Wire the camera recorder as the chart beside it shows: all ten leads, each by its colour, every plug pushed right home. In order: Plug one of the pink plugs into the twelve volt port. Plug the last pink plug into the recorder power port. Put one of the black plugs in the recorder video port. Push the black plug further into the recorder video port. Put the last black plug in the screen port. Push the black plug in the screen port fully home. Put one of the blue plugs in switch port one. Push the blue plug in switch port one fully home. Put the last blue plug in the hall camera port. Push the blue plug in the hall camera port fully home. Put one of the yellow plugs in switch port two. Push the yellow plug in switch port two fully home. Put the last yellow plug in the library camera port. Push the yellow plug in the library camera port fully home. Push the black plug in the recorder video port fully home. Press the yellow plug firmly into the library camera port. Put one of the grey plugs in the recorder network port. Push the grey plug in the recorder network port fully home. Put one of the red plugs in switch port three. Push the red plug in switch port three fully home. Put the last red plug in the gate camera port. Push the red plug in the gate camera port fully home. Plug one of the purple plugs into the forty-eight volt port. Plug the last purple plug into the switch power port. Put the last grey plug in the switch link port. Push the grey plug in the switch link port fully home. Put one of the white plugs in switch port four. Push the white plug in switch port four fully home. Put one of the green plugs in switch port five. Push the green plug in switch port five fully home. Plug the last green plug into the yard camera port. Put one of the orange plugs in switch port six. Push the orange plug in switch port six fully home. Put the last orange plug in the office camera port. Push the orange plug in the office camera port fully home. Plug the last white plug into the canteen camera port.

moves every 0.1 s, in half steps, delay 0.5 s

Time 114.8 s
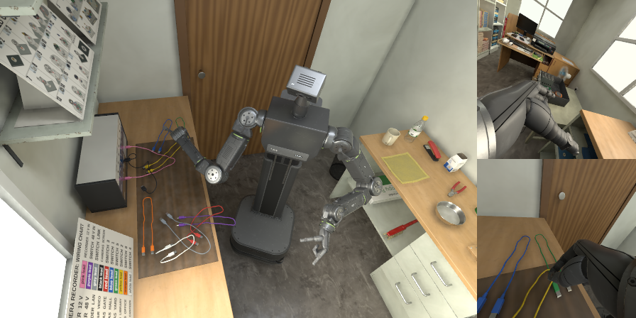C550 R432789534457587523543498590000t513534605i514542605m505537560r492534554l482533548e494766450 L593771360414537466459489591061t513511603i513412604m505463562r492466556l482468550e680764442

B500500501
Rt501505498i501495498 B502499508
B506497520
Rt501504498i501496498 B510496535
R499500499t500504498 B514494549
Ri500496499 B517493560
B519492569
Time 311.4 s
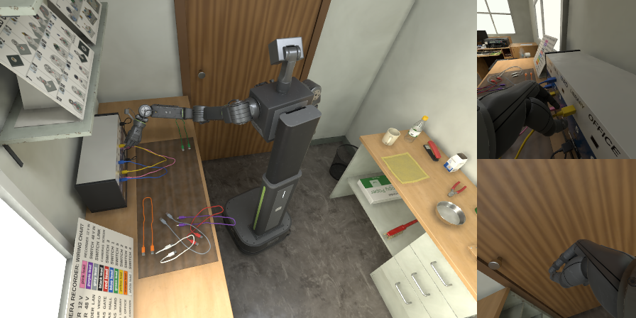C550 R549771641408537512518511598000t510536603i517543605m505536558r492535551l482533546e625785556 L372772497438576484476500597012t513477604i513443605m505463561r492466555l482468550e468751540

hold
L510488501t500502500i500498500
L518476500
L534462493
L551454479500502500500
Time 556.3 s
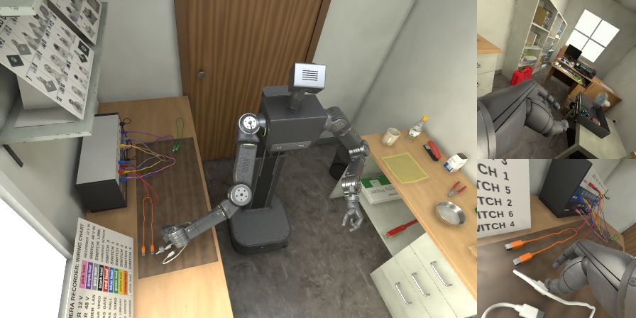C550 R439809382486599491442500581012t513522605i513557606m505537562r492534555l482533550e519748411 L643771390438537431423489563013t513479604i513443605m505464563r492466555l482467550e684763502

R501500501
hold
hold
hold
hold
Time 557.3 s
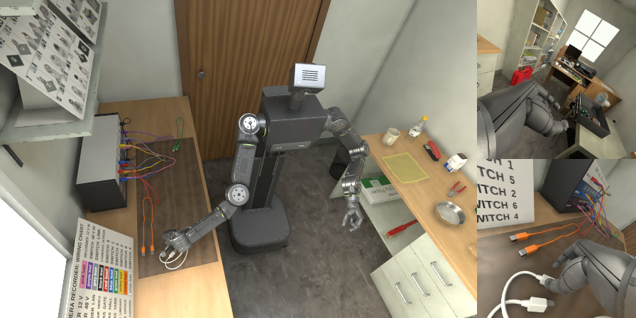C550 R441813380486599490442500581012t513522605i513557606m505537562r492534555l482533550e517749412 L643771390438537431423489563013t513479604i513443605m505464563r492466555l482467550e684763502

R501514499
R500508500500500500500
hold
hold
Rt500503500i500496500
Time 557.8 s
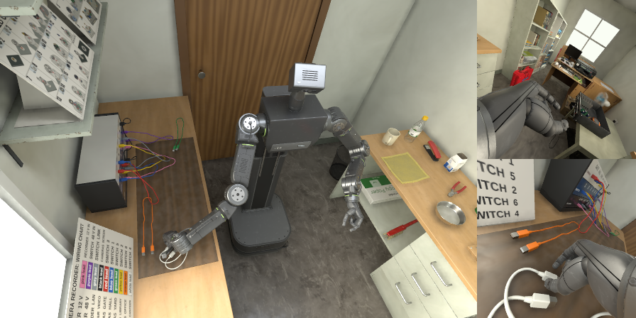C550 R442815379486598490443500582012t513522605i513557606m505537562r492534555l482533550e516750412 L643771390438537431423489563013t513479604i513443605m505464563r492466555l482467550e684763502

Rt500506500i500494500
Ri500494500
Rt500505500i501493500
Rt500505500i501493500
Rt500503499i500496499
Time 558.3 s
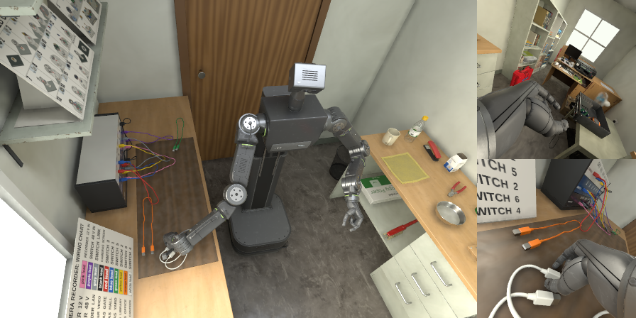C550 R442817379486598490443500582012t513522605i513557606m505537562r492534555l482533550e515750413 L643771390438537431423489563013t513479604i513443605m505464563r492466555l482467550e684763502

Rt501508497i501492496m500500499r500500499
Rt501513495i502488494m500500497r500500497l500500498
Rt501514495i502487495
Rm500500497l500500498
Rm500500497r500500498l500500498
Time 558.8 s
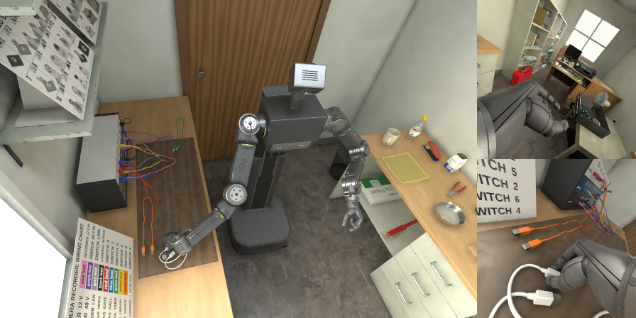C550 R442817379486598490443500582003t513527605i513549607m505537562r492534555l482533550e515750413 L643771390438537431423489563013t513479604i513443605m505464563r492466555l482467550e684763502

Rr500500498
Rm500500497r500500498l500500498
hold
Rm500500498r500500498l500501498
R502494504t502515495i503485494m500500498r500500498
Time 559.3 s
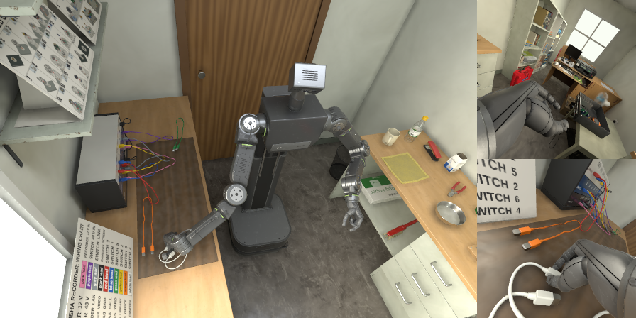C550 R442817379486598490443500582002t513528604i513548605m505537558r492534552l482533547e515750413 L643771390438537431423489563013t513479604i513443605m505464563r492466555l482467550e684763502

R500488506500498500500t502516495m500500498l500501498
R500480508500492500500t502516494m500500498r499501499
R496470513499486501500m500501498l500501499
R495466520497476503500
R490466529496468504500r500501499
R486472536495460506500
R481476542493454507500
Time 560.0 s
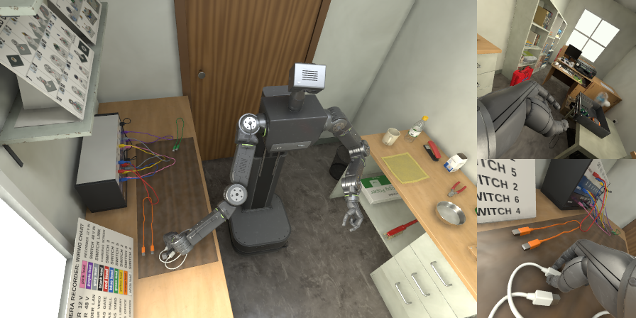C550 R442816379486599490442500582001t513529604i515548606m505537554r492534548l482534544e517750413 L643771390438537431423489563013t513479604i513443605m505464563r492466555l482467550e684763502

R478478545492452509500e551508509
R477478547492450509500e541502505
R476480548490450508500e529486494
R476480548490450508500e516478488
R477480549490452508500t503515494i501484493r500501500e505486491
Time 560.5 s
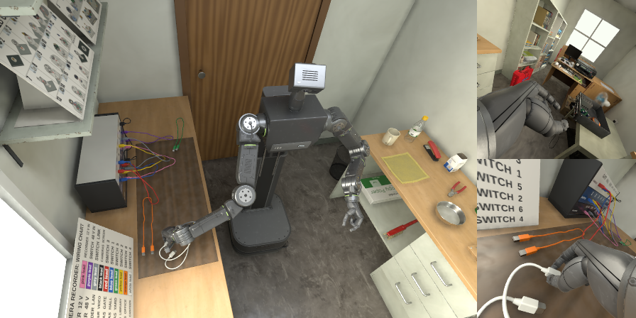C550 R440810383487598485428501569002t513529604i515548606m505538552r491535547l482535543e528752413 L643771390438537431423489562013t513479604i513443605m505464563r492466555l482467550e684763502

R477482552492452506500
R480484558490450505500
R485488567489450503500
R492492581487448502500
R500496599487448502500
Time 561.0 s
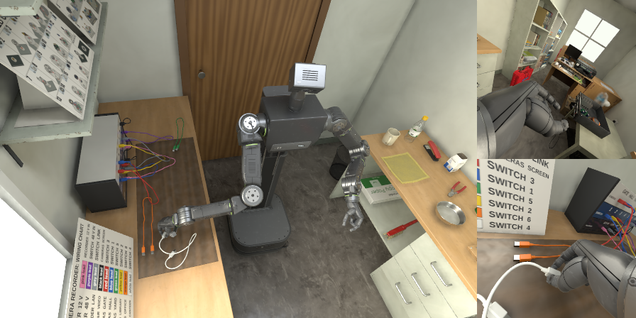C550 R436806391490596473408501540002t513529604i515548606m505538552r492535547l482535543e534750412 L643771390438537431423489563013t513479604i513443605m505464563r492466555l482467550e684763502

R506500613487448499500
R511504620487448499500
R510504617487450499500e456580606
R509504610490454499500e459598668
R508504602491456498500t499516495i503485494e458600732
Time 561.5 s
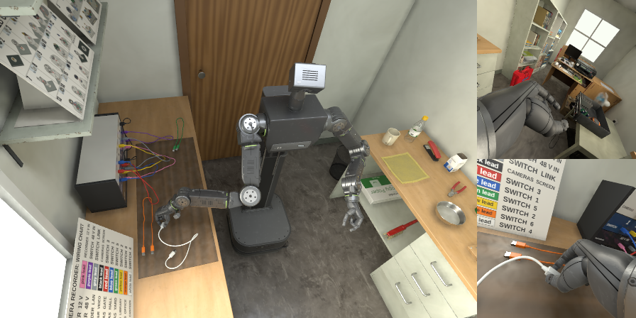C550 R433804402497594466401501511002t515528604i514548605m505538552r492536547l482535543e532759418 L643771390438537431423489563013t513479604i513443605m505464563r492466555l482467550e684763502

R511506599494456497500e458578759
R514510596496454496500e456540740
R510512582501454499500e458510693
R505514563507456504500t501516494e458494651
R500514545515456511500e460484625
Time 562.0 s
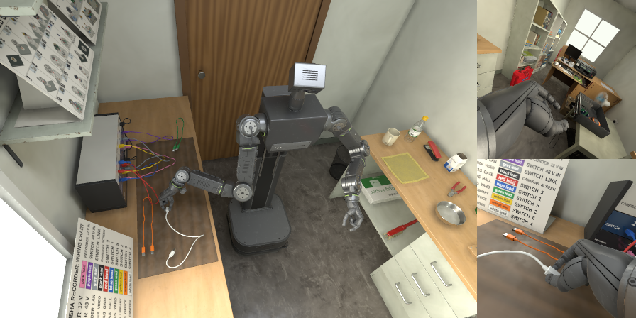C550 R435804424509591459403499477002t516529604i514548605m505538552r492536547l482535543e525776439 L643771390438537431423489563013t513479604i513443605m505464563r492466555l482467550e684763502

R497514533518458516500e459476617
R496514526519458520500e456468611
R496514523519458520500e455460607
R496514523519458520500t503516494i499484493e453454600
R496514523519458520500e451448596
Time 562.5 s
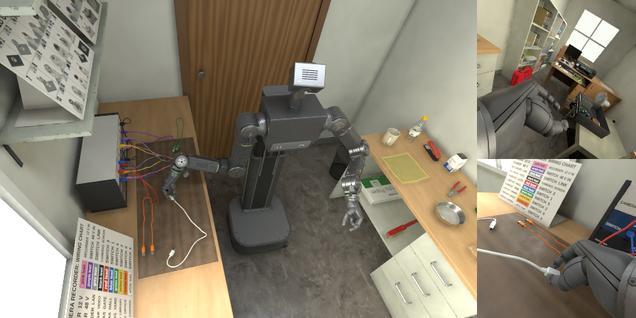C550 R437806442520592465416498446002t513529604i517548606m505538552r492536547l482535543e516785487 L643771390438537431423489563013t513479604i513443605m505464563r492466555l482467550e684763502

R497514521518458522500e451442590
R497514521518460522500i503486494e456444576
R497516521518460522500
R498518520515460522500
R499524516514462521500
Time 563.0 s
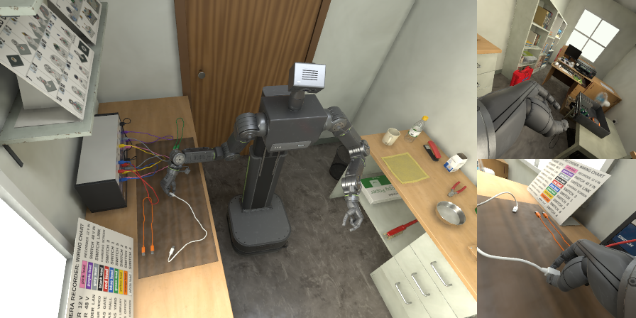C550 R436808446515597482433496425002t513529604i516548606m505538552r492536547l482535543e509779504 L643771390438537431423489563013t513479604i513443605m505464563r492466555l482467550e684763502

R499528510511466518500
R500528506506474514500
R500522503505482510500
R501516501
R501508501500494503500t500513495i501487494
